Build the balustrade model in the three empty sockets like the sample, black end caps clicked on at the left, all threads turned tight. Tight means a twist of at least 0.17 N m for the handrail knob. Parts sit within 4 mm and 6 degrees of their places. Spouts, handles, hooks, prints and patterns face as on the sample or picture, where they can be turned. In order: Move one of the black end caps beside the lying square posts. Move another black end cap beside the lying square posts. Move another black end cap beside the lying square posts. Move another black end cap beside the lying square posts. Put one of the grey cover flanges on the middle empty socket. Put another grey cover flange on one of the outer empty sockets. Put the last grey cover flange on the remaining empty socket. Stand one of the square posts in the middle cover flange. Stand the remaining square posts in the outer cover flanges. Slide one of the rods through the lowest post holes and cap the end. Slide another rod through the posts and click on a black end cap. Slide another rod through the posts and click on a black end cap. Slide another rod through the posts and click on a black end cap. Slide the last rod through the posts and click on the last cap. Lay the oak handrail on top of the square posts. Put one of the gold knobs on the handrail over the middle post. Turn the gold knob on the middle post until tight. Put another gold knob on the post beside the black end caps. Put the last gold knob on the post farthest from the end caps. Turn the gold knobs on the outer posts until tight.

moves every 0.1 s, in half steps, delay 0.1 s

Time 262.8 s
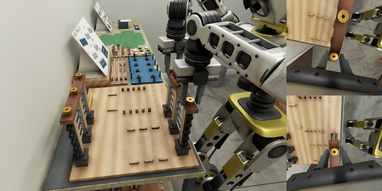C535 R528579413500600500591500542034e548502478 L535579363500600500598500521034e569536300

R500500500500392500500 L500500500500390502500
R500500500500390500500 L500500500500390500500e508480502
R500500500500390500500 L500500500500390500500
R500500500500390500500e480528508 L500500500500390500500
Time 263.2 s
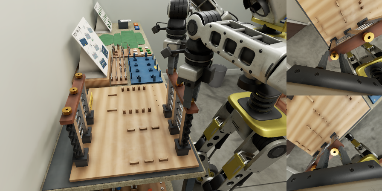C535 R528579413500600500535500594034e542509482 L535579363500600500553500585034e571533301

R500500500500390500500 L500500500500390500500
R500500500500390500500 L500500500500390500500e507482503
R500500500500390500500 L500500500500390500500
R500502500500390500500 L500500500500390500500
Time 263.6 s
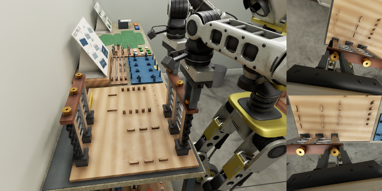C535 R528579413500600500457500590034e537515484 L535579363500600500475500597034e572529301

R500500500500390500500 L500500500500390500500e509480504
R500500500500390500500 L500500500500390500500
R500500500500390500500e487524502 L502498500500398500500
R500502500500390500500 L500500500500434500500
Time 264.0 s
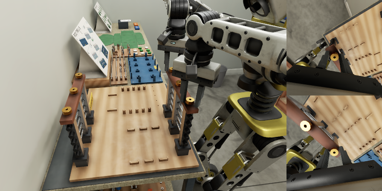C535 R528579413500600500405500531034e533522485 L535579363500600500413500549034e574525302

R500500500500390500500 L500500500500474500484
R500500500500390500500
R500500500500390500500e490522498 L500500500500508500500
R500500498500390500500 L500500500500546500500
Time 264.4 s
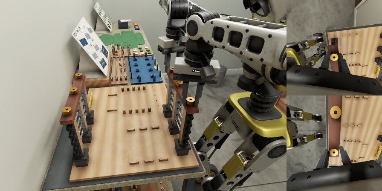C535 R528579413500600500412500453034e531528485 L535579363500600500402500521024e575524302

R500500500500390500500 L500500500500588500492
R500500500500390500500 L500500500500610500500e493514497
R500500500500390500500 L500500500500612500500
R502500500500390500500e493518495 L502500500500612500500
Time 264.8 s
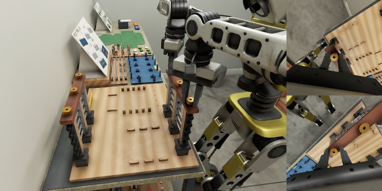C535 R528579413500600499472500404034e528533485 L535579363500600500427500568024e573527302

R500502500500390500500 L500500500500612500500
R500500500500390500500 L500500500500612500500
R500500500500396500500 L500500498500612498500e494514497
R500500500500434500500 L500500498500614498500
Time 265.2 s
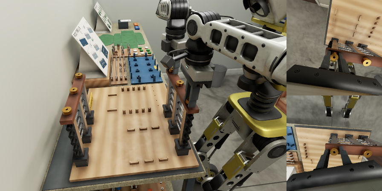C535 R528579413501600500550499414034e527538484 L535579363500600499499501600024e571531301

R500500500500476500484 L502498498500614500500
L502498498500612500500
R500500498502508500500 L502498498500612498500e496512497
R502500498500544500500 L500498498500612498500
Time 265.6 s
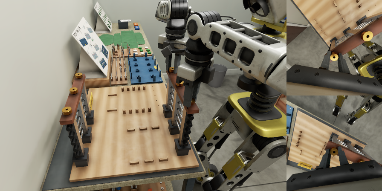C535 R528579413501600500573499432024e526539484 L535579363499600500573501568024e570534301

R502500500500584500491e507478505 L500498498500612498500
R500500500500604500500 L500498498500612500500
R500500498500608500500 L502498498500614500500
R500500498500608500500 L502498498500614500500e496512499
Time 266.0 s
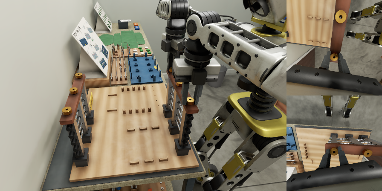C535 R528579413500600500531500405024e527536484 L535579363499600500600501494024e569537300

R502500498500608500500 L500498498500616500500
R502500498500608500500e509476504 L502498500500616500500
R500500498500610500500 L502500500500616500500
R500500498500610500500 L502500500500616500500
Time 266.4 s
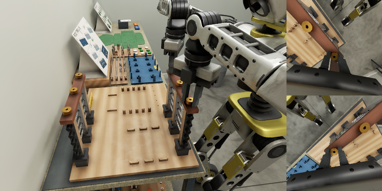C535 R528579413500600500454500411024e529531485 L535579363500600501564501423024e568540300

R500500498498608500500e512474502 L500500498500616500500e495510505
R500500498498608500500 L500500498500616500500
R500500498500608500500 L500500498500608500500
R500500498500610500500 L500500500500570500500
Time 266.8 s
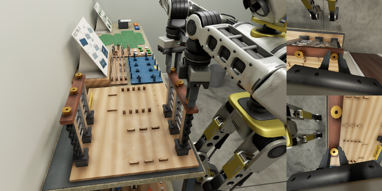C535 R528579413500600500405500470024e531526485 L535579363500600501487501401024e566543300

R500500498500610500500e515470499
R500500498500610500500
R500500500500612500500
R500500500500612500500 L500500500500502500500
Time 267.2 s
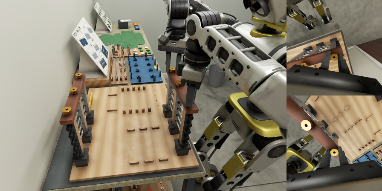C535 R528579413500600500411500546024e534520485 L535579363500600500459500409024e566545301

R500500500500612500500e522468494
R500500500500612500500
R500500500500612500500
R500500500500612500500
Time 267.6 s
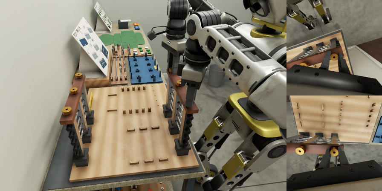C535 R528579413500600500470500596024e538514484 L535579363500600500458500409024e566545301

R500500500500612500500
R500500500500612500500e527464485
R500500500500604500500
R500500500500568500500
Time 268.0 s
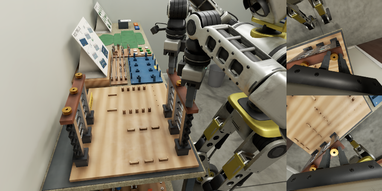C535 R528579413500600500547500588024e543508482 L535579363500600500458500409024e566545301

hold
hold
hold
R500500500502502500510 L500500500500502500510
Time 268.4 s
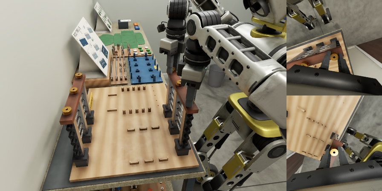C535 R528579413500600500571500571023e545506481 L535579363500600500458500409024e565545301

hold
R500500500500502500500
hold
hold
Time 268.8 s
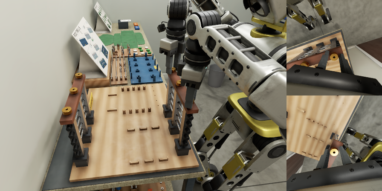C535 R528579413500600500571500570033e545505480 L535579363500600500458500409034e565545301

hold
L500500500500472500500
L500500500500442500500
L500500500500428500500e507488497
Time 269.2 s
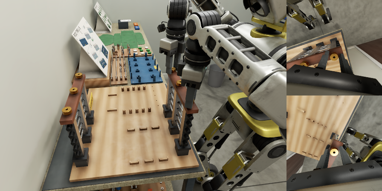C535 R528579413500600500571500570033e545505481 L535579363500600500464500407034e565545301

L500500500500434500500
L500500500500458500500
L500500500500484500500
hold
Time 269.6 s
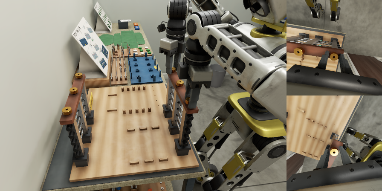C535 R528579413500600500571500570033e545505481 L535579363500600500507500400034e566543301

L500500500500500500484
hold
hold
hold
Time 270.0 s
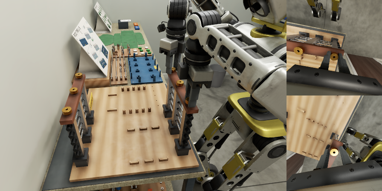C535 R528579413500600500571500570033e545505481 L535579363500600500509500400024e566543300

L500500498500506500500
L500500498500530500491
L500500498500556500500
L500500498500570500500
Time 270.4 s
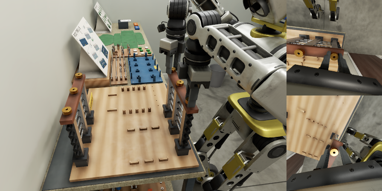C535 R528579413500600500571500570033e545505481 L535579363500600501496501400024e566543300

L500500498500570500500e498504502
L500500498500546500500
hold
hold
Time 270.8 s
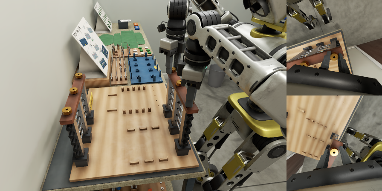C535 R528579413500600500571500570033e545505481 L535579363500600500459501409024e566544301

hold
L500500500500502500510
hold
hold
hold
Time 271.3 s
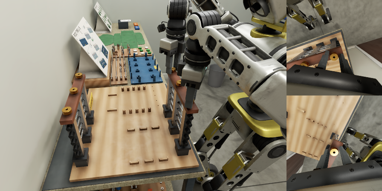C535 R528579413500600500571500570033e545505481 L535579363500600500458501409034e566544301

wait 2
R500482500 L500484498e504482503
R499466506 L499466494e513466498
R497458528 L503456472e525474488
R494460554 L506458448e537490477
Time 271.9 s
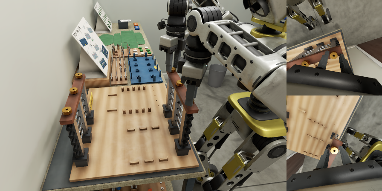C535 R528576413500600500571500570033e546505481 L535576362500600500457501409034e567541301

R492464576 L508466424e552502465
R491470590 L511470410
R490476592 L512476409
R490480584 L510478418
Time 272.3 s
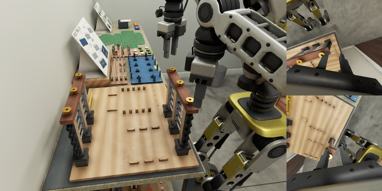C535 R526568428500600500571500570033e551505496 L537568348500600501457501409034e577541294

R492484564 L506484438e538502483
R494488542 L504488458e531492490
R496494520 L502494478
R499498506
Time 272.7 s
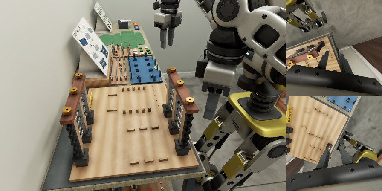C535 R524564442500600500571500570033e556509507 L539564334500600501457501409034e586542290

hold
hold
hold
hold
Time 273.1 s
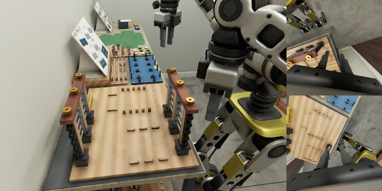C535 R524564443500600500571500570033e556509508 L539564333500600501458501409034e587541290

hold
hold
hold
hold
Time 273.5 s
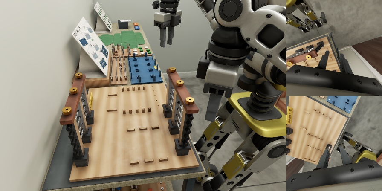C535 R524564443500600500571500570033e556509508 L539564333500600501458501409034e587541290

done
